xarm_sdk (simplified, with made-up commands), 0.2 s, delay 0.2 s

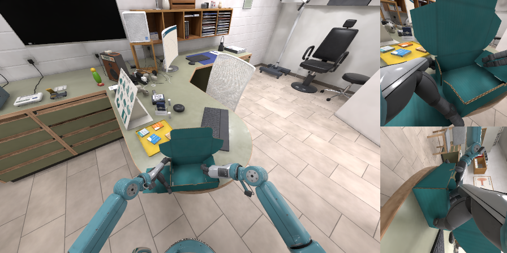R 456 -99 792, 66 15 -74, -12 99 10, 39, tips 15 21 124, 21 75 125, 4 74 125. L 424 87 767, 2 -70 -72, -100 -3 0, 96, tips 15 30 111, 20 -126 109, 4 -126 110. Base. Camera 146 1 1376, 72 1 -70, 1 -100 0
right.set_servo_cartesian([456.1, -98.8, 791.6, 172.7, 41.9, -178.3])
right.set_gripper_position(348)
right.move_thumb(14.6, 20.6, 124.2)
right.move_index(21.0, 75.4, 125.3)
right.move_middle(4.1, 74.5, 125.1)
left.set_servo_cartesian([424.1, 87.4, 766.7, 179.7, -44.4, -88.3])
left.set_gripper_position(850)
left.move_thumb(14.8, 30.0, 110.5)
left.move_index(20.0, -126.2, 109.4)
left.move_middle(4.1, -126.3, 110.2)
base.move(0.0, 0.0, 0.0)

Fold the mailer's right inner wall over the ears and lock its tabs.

right.set_servo_cartesian([457.4, -102.2, 786.8, 174.0, 42.9, -178.3])
right.set_gripper_position(175)
right.move_thumb(16.7, 33.0, 122.0)
right.move_index(20.1, 65.6, 123.9)
right.move_middle(4.1, 69.1, 123.9)
left.set_servo_cartesian([423.5, 85.7, 766.3, 179.6, -44.3, -88.8])
left.move_thumb(15.0, 29.8, 110.7)
left.move_index(21.2, -124.3, 110.8)
left.move_middle(4.1, -126.1, 110.2)
